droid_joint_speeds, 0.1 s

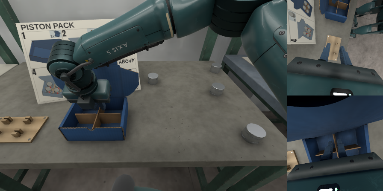R joints 121 -8 -114 88 -77 68 -83, 442 97 880, 34 -4 -94, -12 -99 0, 16. L joints 99 66 -66 81 117 -115 -67, 430 363 1032, -6 -42 -90, -99 12 1, 30. Torso joints 256. Base. Head -7 40. Camera 114 -11 1193, 76 -10 -65, -13 -99 0

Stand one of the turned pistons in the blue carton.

[0.45, 0.20, 0.03, 0.32, 0.35, -0.01, -0.05, 0.86, 0.02, -0.01, 0.01, -0.02, 0.00, -0.02, 0.01, 0.73, -0.010, 0.000, 0.000, 0.00, 0.00, 0.00]
